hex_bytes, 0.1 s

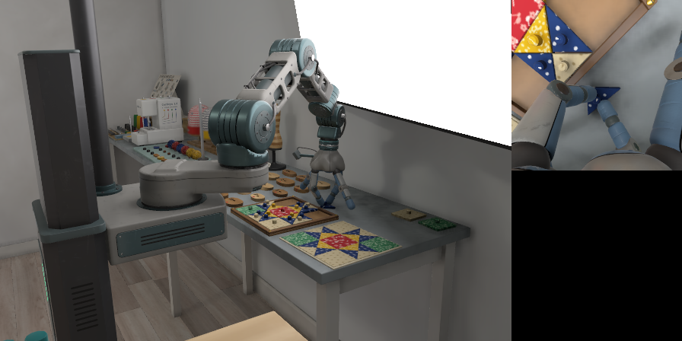R 203 440 1357, -6 100 -3, 88 7 48, 9, tips 0 -14 157, 123 0 139, 0 15 158, -122 0 140. Base. Camera 465, -1 24 97, 100 3 0

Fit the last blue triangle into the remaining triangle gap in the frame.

7FF7FC7CC800800800FFF8008008007F380080C800800800800800800800800800
